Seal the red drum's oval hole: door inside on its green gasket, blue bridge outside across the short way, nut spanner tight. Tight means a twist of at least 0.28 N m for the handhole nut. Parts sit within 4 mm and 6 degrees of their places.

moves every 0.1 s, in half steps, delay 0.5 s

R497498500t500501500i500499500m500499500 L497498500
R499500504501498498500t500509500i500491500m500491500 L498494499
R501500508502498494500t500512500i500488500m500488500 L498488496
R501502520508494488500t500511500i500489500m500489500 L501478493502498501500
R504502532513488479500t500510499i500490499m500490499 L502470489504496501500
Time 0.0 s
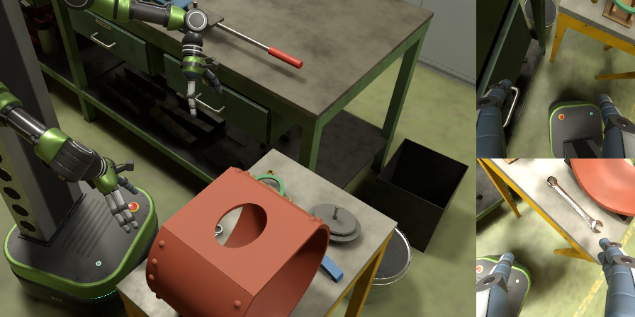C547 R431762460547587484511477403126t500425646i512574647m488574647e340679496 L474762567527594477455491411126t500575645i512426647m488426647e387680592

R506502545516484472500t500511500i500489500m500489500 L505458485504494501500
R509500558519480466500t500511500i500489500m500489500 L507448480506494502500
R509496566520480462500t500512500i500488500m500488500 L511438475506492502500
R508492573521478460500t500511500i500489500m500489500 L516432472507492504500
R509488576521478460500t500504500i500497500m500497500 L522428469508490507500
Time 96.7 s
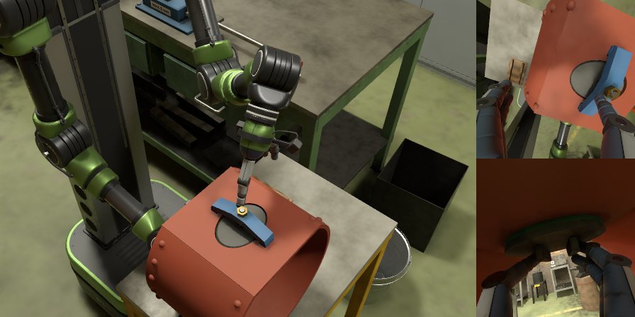C547 R501720411558442442438516423043t500473643i512535647m488532647e395716475 L510696430500600500457500410126t500570647i512426646m488426647e489694507

L477496483t500510496
L469496490t500509496
L467496498
L472496505t500504498
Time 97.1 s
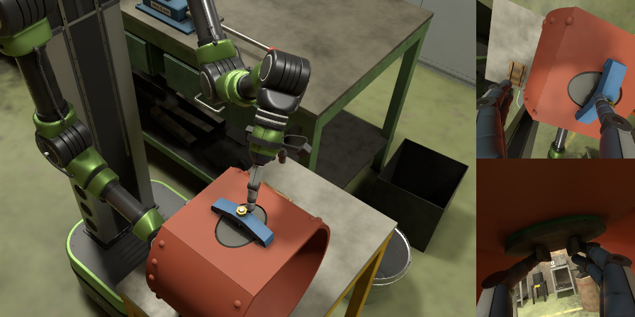C547 R501720411557442442438516423043t500473643i512535647m488532647e395716475 L513696426500600500458500409125t500568648i512426646m488426647e490692505

Lt500501499
Lt500497501
Lt500496502
L499498504t500496502
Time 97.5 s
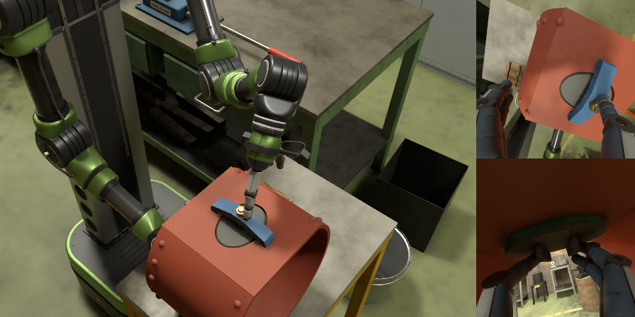C547 R500720411557442442438516423043t500473643i512535647m488532647e395716476 L510696423500600500459500409126t500578644i512426646m488426647e489691503

Lt500497502
Lt500497502
Lt500497502
L495498509t500496501
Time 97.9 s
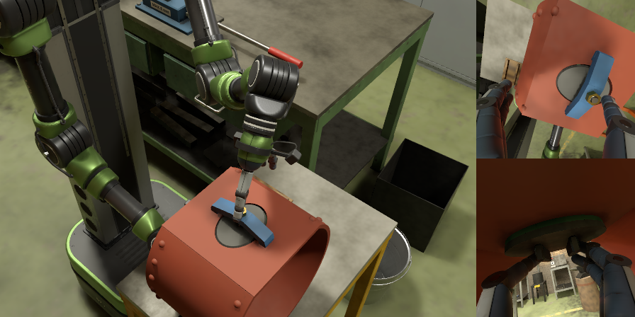C547 R500720411557442442438516423043t500473643i512535647m488532647e395716475 L507696423500600500458500409126t500578644i512426646m488426647e488692503

L491498513t500496501
L487498521t500496501
L489498528
L492498530t500495502
L500498531t500494503
L508498531t500493503
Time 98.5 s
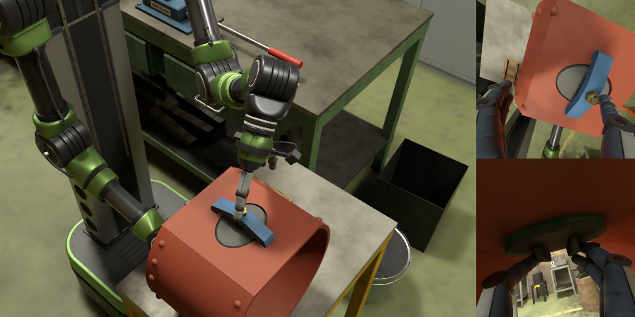C547 R500720411557442442438516423043t500473643i512535647m488532647e395716475 L507696423500600500458500409126t500577645i512426646m488426647e488692503

L516498527t500492503
L523498522t500491504
L528498516t500491504
L532500509
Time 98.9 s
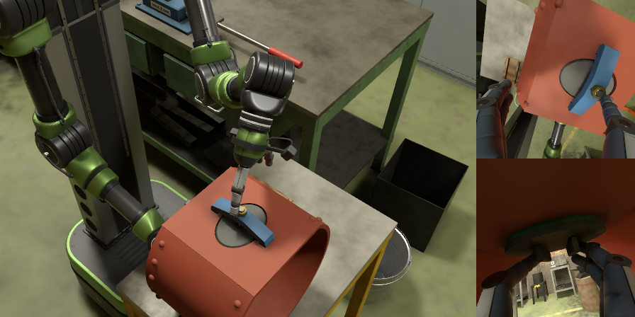C547 R501720411557442442438516423043t500473643i512535647m488532647e395716475 L505696426500600500458500409126t500578644i512426646m488426647e487694505

L540498503t500492503
L545498491
L546498474t500490504
L540498460t500489504
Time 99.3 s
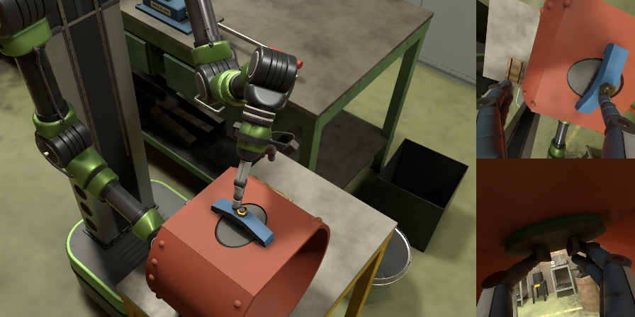C547 R501720411558442442438515423043t500473643i512535647m488532647e395716475 L507696429500600500456499410126t500576645i512426646m488426647e488695507

L525498450
L512502452t500492503
L501504462t500497501
L489510485t500498501
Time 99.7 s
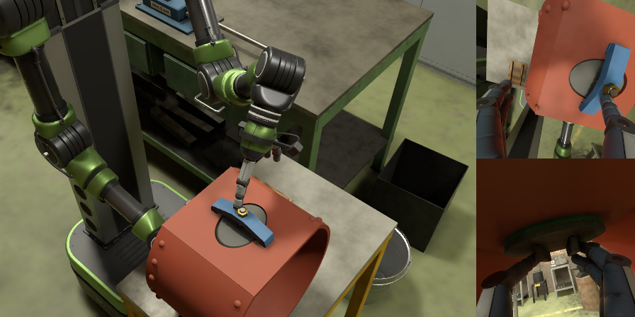C547 R501720411558443442439515423043t500473643i512534647m488531647e395716475 L509696429499600501450500414126t500577645i512426646m488426647e490693506

L474508512t500498501
L472498526t500499501
L477496527t500499501
L482498527t500498501
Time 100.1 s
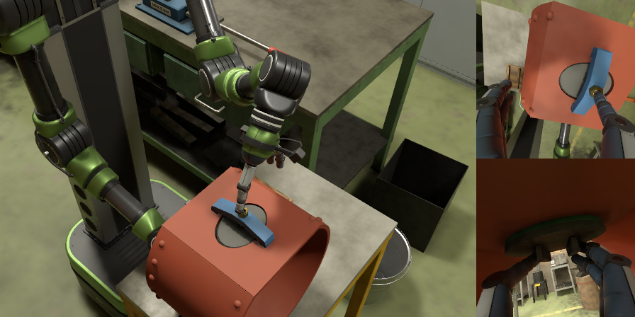C547 R501720411558442442439516423043t500473643i512535647m488532647e396716475 L511695422498600498452498412126t500571647i512426646m488426647e491690502

L485498529
L491498532
L498498533t500494502
L506498529t500493502
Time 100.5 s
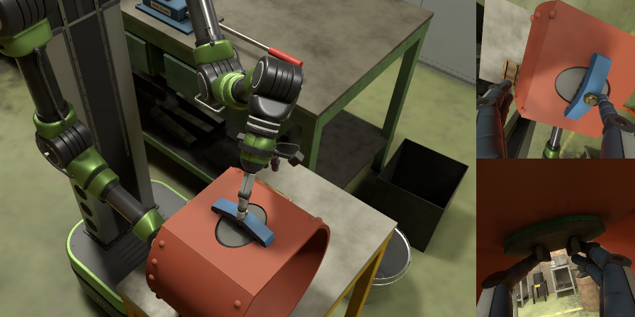C547 R501720411558442443439516423043t500473643i512535647m488532647e395716475 L508696423500600499458499409126t500575646i512426646m488426647e488692503

L515498526
L521498521t500493503
L527498515t500493503
L533500507
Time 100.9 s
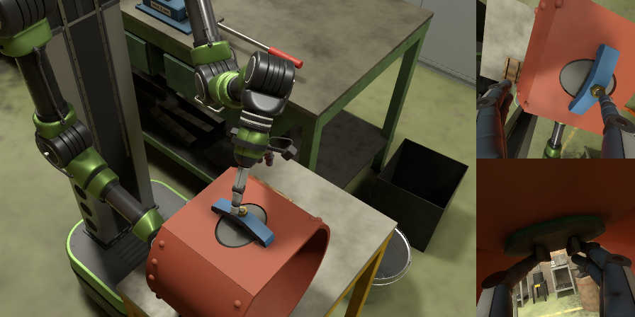C547 R501720411558442442439516423043t500473643i512535647m488531647e395716475 L506696426500600500458500409126t500577645i512426646m488426647e487694506

L541498504
L546498492
L548496475t500490504
L540496460t500488505
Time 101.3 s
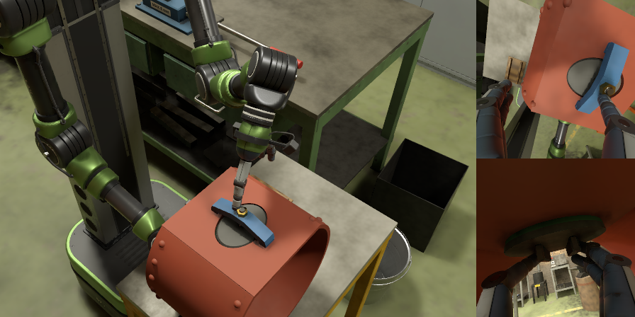C547 R501720411558442442439516423043t500473643i512535647m488531647e395716475 L507696429500600500457500410126t500576645i512426646m488426647e487695507

L526498451
L509502455t500489504
L474512475t500492503
L459500499t500497501
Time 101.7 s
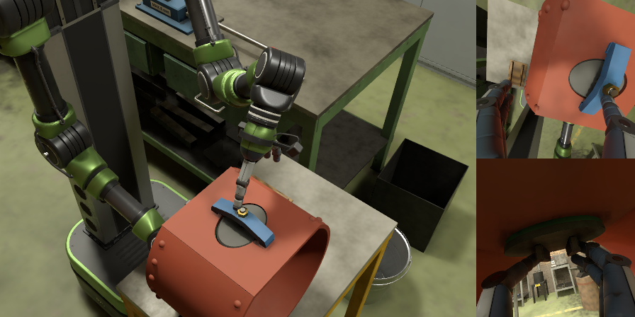C547 R501720411558443442439516422043t500473643i512534647m488531647e395716475 L509696429499600501451500413126t500579644i512426646m488426647e489694506

L463494516t500501500
L472498523t500503499
L473498525t500502499
L478498529t500499500
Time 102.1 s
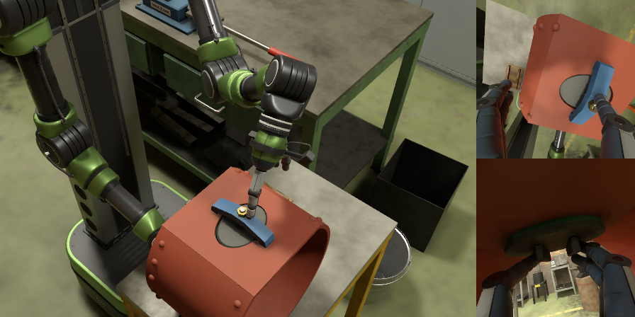C547 R501720411558442442439516423043t500473643i512535647m488531647e395716475 L512697421499600500456499410124t500567648i512426646m488426647e490690502

L483498533t500497501
L493498533
L502498531
L509498529t500494503
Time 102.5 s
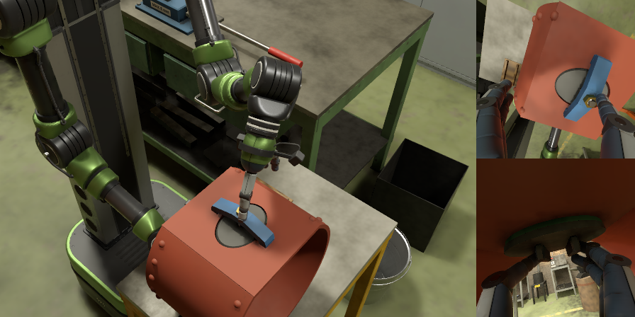C547 R501720411558442442439516423043t500473643i512535647m488531647e395716476 L508696422500600500460500408126t500575645i512426646m488426647e488692503

L516498527
L523500522t500491504
L527500515
L532502509t500492503
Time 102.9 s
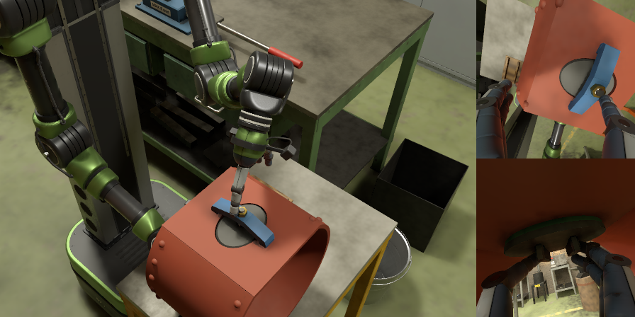C547 R501720411558442442439516423043t500473643i512535647m488531647e395716475 L505696426500600499459500409126t500577644i512426646m488426647e486694505

L541500504t500490504
L542504494t500489504
L542502476
L535502462t500486505
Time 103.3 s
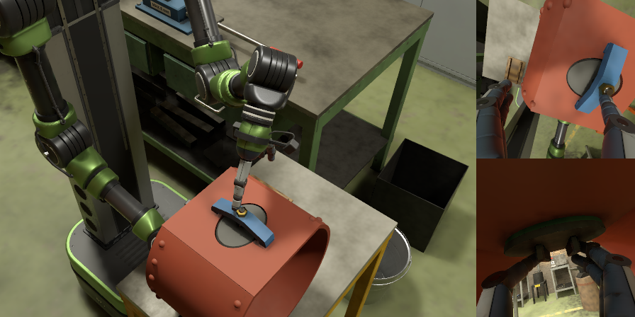C547 R501720411558442442439516423043t500473643i512535647m488531647e395716475 L507696429500600499457499410126t500579644i512426646m488426647e488695507

L522502453t500487505
L508506454
L478512468
L455502491t500497502
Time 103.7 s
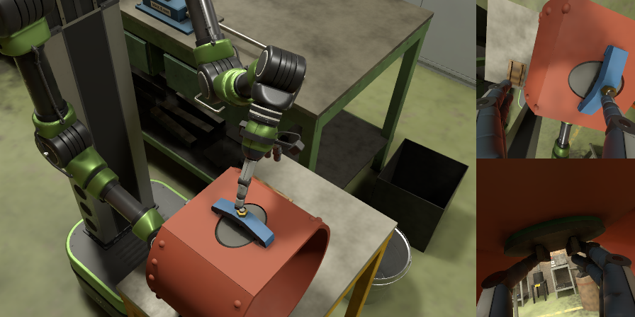C547 R501720411558443442439516423043t500473643i512535647m488531647e395716475 L510696428499600499451499413126t500578644i512426646m488426647e490693506

L451494508t500501500
L457498513t500505499
Lt500505498
Lt500503499
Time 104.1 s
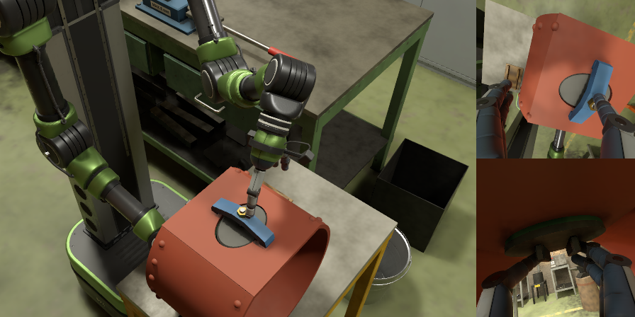C547 R501720411557442442438516423043t500473643i512535647m488531647e395716475 L512697421499600500456499410123t500567648i512426646m488426647e490690502

Lt500503499
Lt500504498
L498496506
L496496505t500498499i500505501m500504500
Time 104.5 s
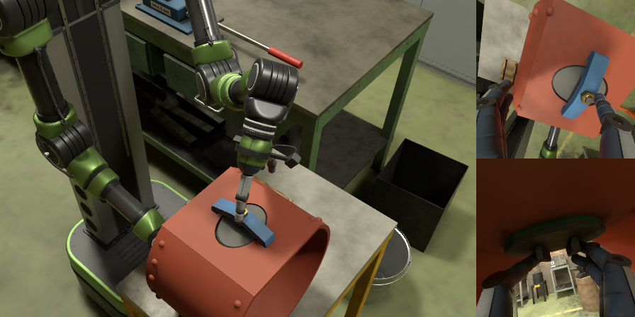C547 R501720411558442442438516423043t500473643i512535647m488531647e395716475 L506696421500600500459500409126t500570648i512426646m488426647e487692502

L496496499500502500500t500489500i500513501m500512500
L494496492500504500500t500488499
L490496484500506500500t500489499i500511499m500510499
L488496477498508499500t500502499i500510499m500510499
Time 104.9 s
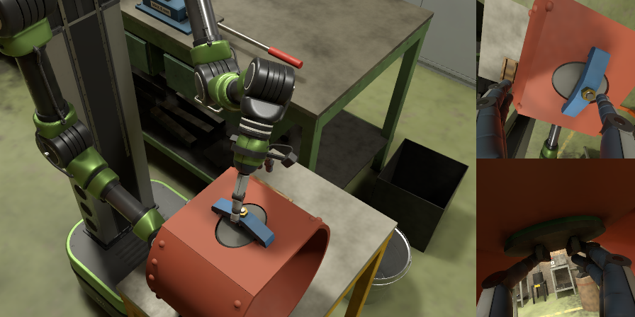C547 R501720411558442442438516423043t500473643i512535647m488531647e395716475 L506697421500600500459500409126t500574646i512426646m488426647e487692502

L487498475498510499500t500506500i500510499m500511499
L488500477498510499500i500512500m500512500
L490502478500510500500i500512497m500512498
L490502481499508502500i500513493m500513493
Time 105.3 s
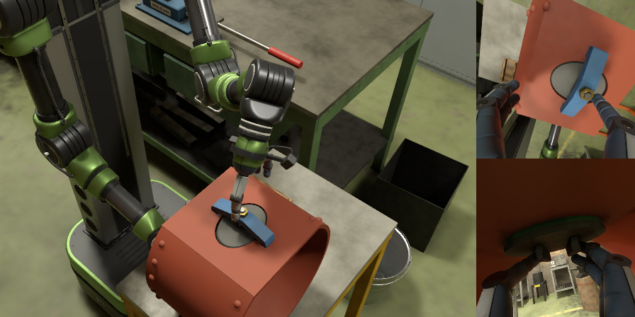C547 R501720411558442442438516423043t500473643i512535647m488531647e395716475 L505696419500600501457501410106t500563645i512440647m488439647e487691501

L489506482499508502500i500513487m500513488
L490506484499508502500i500512487m500513486
L490508484498508499500i500511491m500511490
L492508485498506499500i500510496m500510495
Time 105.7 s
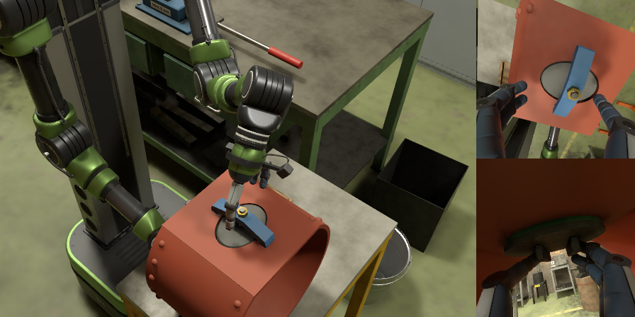C547 R501720411558442442438516423043t500473643i512535647m488531647e395716475 L504697415501600500453501412101t500568645i512451646m488450646e486689499

L492508491t500491502i500501500m500500501
L495506496500502500500t500496500i500503499m500503500
Lt500489500i500503500m500503500
L499500504t500490499i500504499
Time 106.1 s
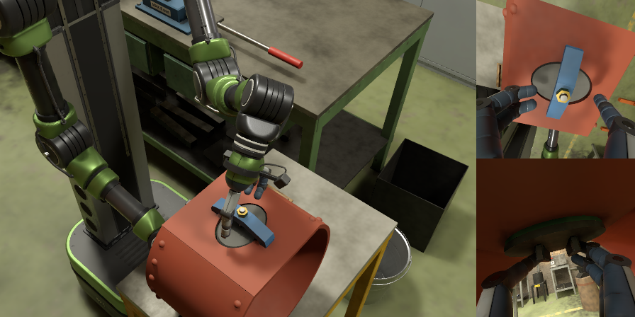C547 R501720411558442442439516423043t500473643i512535647m488531647e395716475 L502698411500600500448500415082t500569645i512469632m488469632e486686496

Lt500489500
Lt500489500
Lt500488497
Lt500489494
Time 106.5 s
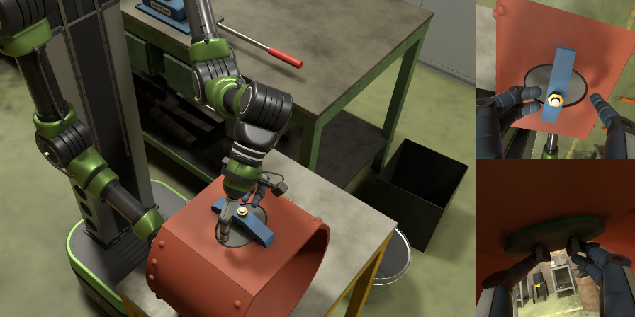C547 R501720411558442442439516423043t500473643i512535647m488531647e395716475 L501700409500600501446501416071t500562646i512474631m488474631e486686496

Lt500488487
Lt500495493i500505500m500506499
Lt500495493
Lt500495494i500505500
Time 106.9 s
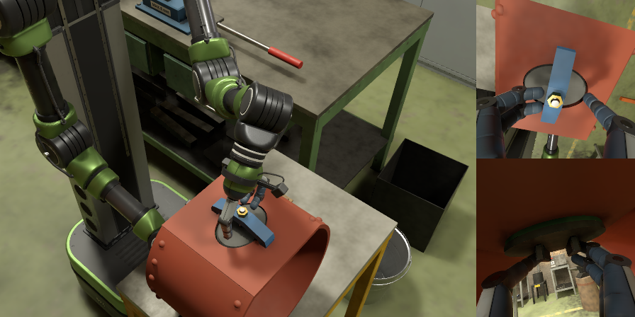C547 R501720411558442442439516423043t500473643i512535647m488531647e395716475 L502700409500600501446501416057t500550646i512476631m488476631e486686496

Li500505500m500505500
Lt500495496i500505500m500505500
Lt500496498i500505500
Lt500496499i500505500m500505500
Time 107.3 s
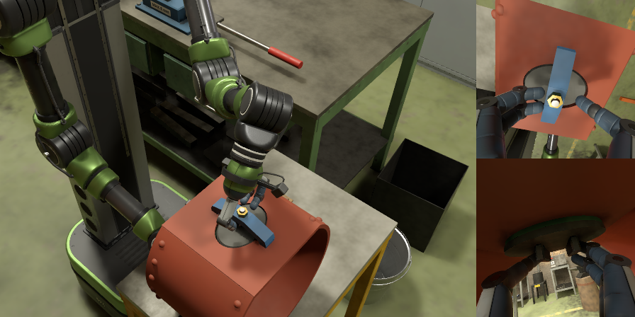C547 R501720411558442442439516423043t500473643i512535647m488531647e395716475 L502700409500600500446501416041t500537635i512480630m488479631e486686496

Lt500495500i500505500m500505500
Lt500495500i500505500m500505500
Lt500495500i500505500m500499500
Lt500495500i500499500
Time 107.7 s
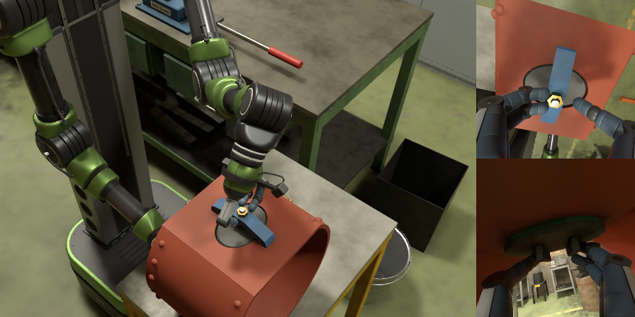C547 R501720411558442442439516423043t500473643i512535647m488531647e395716475 L502700409500600501446501416029t500531630i512485630m488485630e486686496

Lt500495500i500499499
Lt500495500i500499499
Lt500495500
Lt500495500
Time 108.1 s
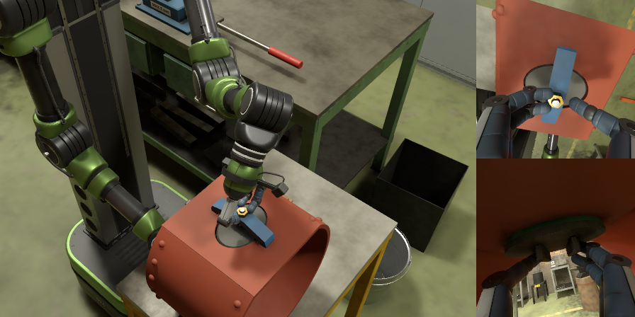C547 R501720411558442442439516423043t500473643i512535647m488531647e395716475 L502700409500600501446501416020t500526629i512489631m488488631e486686496

Lt500495500
Lt500499499i500501499m500501499
Lt500494496i500506497m500506497
Lt500489492i500511494m500510494
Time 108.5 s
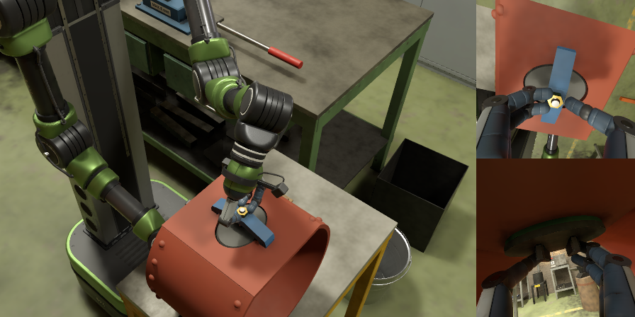C547 R501720411558442442439516423043t500473643i512535647m488531647e395716475 L502700409500600501446501416016t500520629i512488631m488486631e486686496

Lt500485490i500513493m500512494
hold
Li500514492m500514493
Lt500489494i500514491m500514492
hold
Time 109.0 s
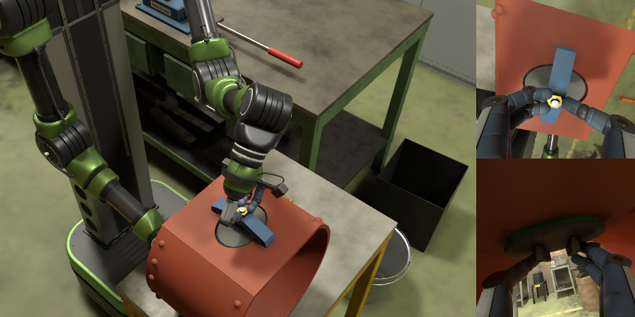C547 R501720411558442442439516423043t500473643i512535647m488531647e395716475 L502700409500600501446501416011t500516628i512488630m488487630e486686496

L496498505498516499500
L496498505500546500500
L496498505500576500500
L498498506500596500500
L498498506499588502500
L496498507499560502500t500489495i500514490m500514491
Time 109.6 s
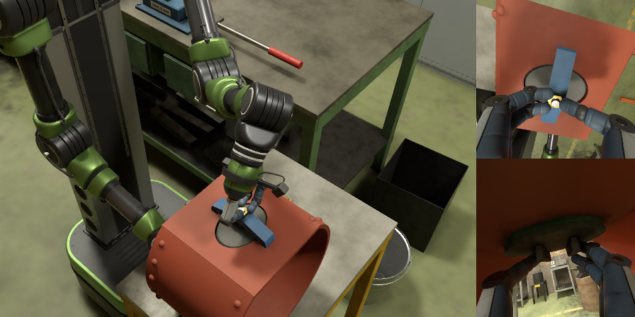C547 R501720411558442442439516423043t500473643i512535647m488531647e395716475 L502700409500600500445500416008t500514626i512489631m488487631e486686496

L496498507
hold
hold
hold
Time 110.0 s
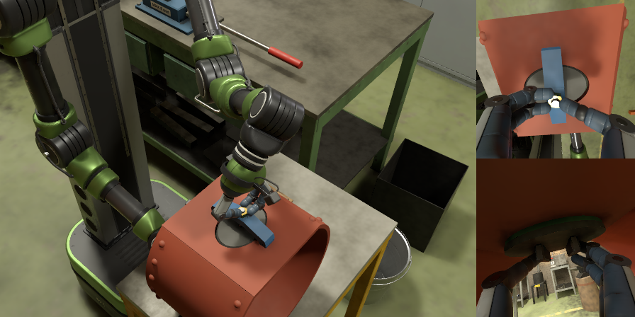C547 R501720411558442442439516423043t500473643i512535647m488531647e395716475 L502700409501600500417501444008t500514626i512489631m488487631e488682493

R500486503 Lt500494497i500509494m500508495
R500486503498500499500 Lt500499500i500501500m500501500
L498494506501498498500t500501500i500499500m500499500
L498486506501494498500t500503500i500497500m500497500
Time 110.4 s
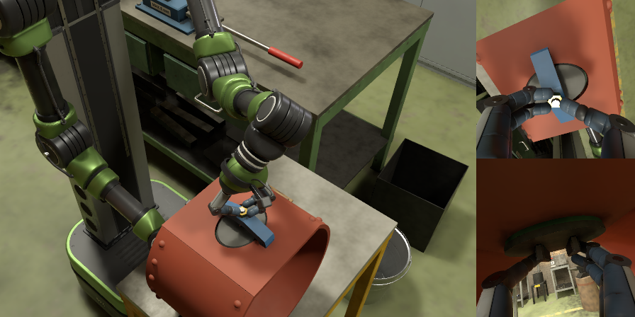C547 R501720411558442442439516423043t500473643i512535647m488531647e395716475 L502700409500600500408500460009t500514626i512489631m488487631e490678491

L498478506498490499500t500505501i500496500m500495500
L498468506498486499500t500508501i500489500m500491500
L498466506498486499500t500513502i500486500m500487500
L498464506500484500500t500510503
L499468504500486500500
L499472504500488500500
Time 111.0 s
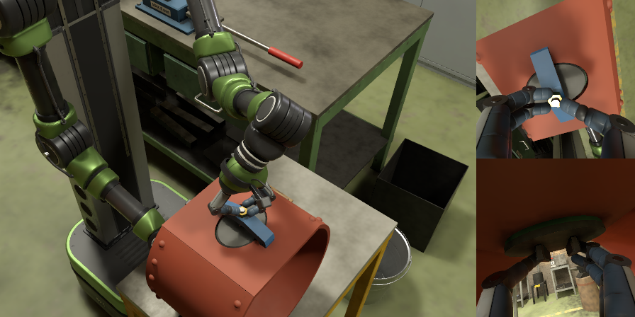C547 R501720411557442442439516423043t500473643i512535647m488531647e395716475 L501699409500600501409500459012t500515626i512487631m488486631e490678491

hold
Lt500501500
hold
L498496506
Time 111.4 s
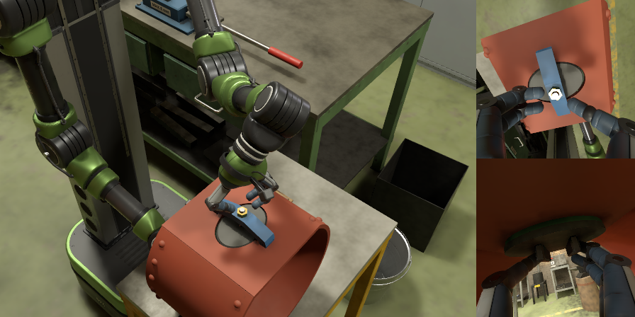C547 R501720411557442442439516423043t500473643i512535647m488531647e395716475 L501695409500600500412500452034t500526628i512475631m488475631e490678490

hold
hold
hold
Lt500502502i500498502m500498502
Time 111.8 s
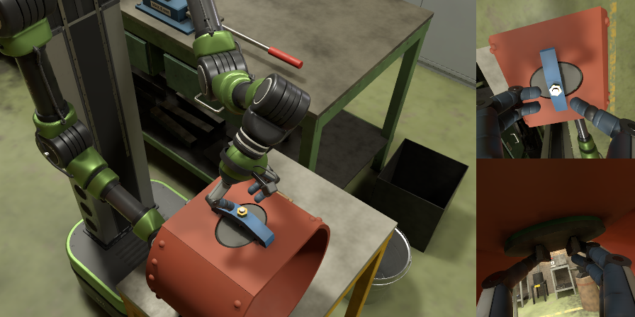C547 R501720411557442442438516423043t500473643i512535647m488531647e395716475 L501692409500600500415500448040t500529630i512472631m488472631e490677490

Lt500512511i500488510m500488510
Lt500529517i500472516m500472516
Lt500539514i500465514m500465514
Lt500533506i500470507m500470507
Lt500518500i500484501
Lt500508499i500490499m500490499
Lt500503499
Li500496499
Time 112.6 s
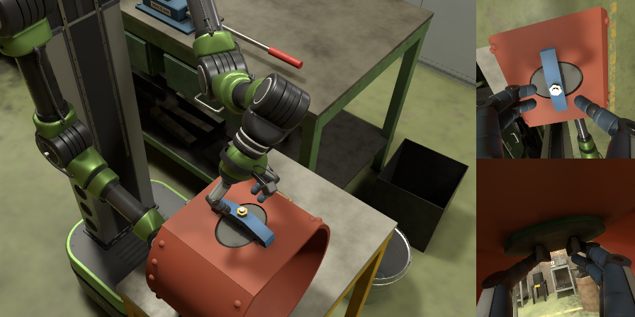C547 R501720411557442442438516423043t500473643i512535647m488531647e395716475 L501692409500600500415500448078t500548644i512453644m488453644e490677490

R499494504500500500500t500512497i500486498m500487497 L498490506t500492500i500508500m500508500
Rt500499500i500499500m500499500 L497480510t500488500i500512500m500511500
R495496509t500498500i500501500m500502500 L490474523495496496500m500511499
R487500515t500497500i500502500m500503500 L481476544489490491500t500490499i500509499m500510499
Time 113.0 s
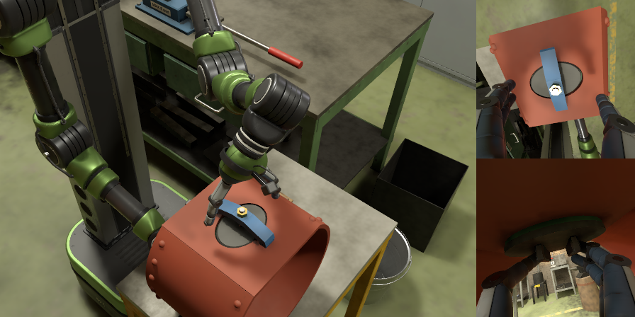C547 R501720411557442442438516423043t500473643i512535647m488531647e395716475 L501692409500600500415500448126t500574646i512428647m488428647e490677490

R473508525t500496501i500503500m500504500 L470484569483482483500t500490499i500510499m500510499
R460516537t500489502i500507500m500509500 L457492590477476478500t500489500i500510500m500512500
R446526551t500485502i500507499m500510499 L451498603474472475500t500488500i500511500m500512500
R432538563t500484502i500503500m500506500 L451502609473472474500t500488500i500512500m500513500
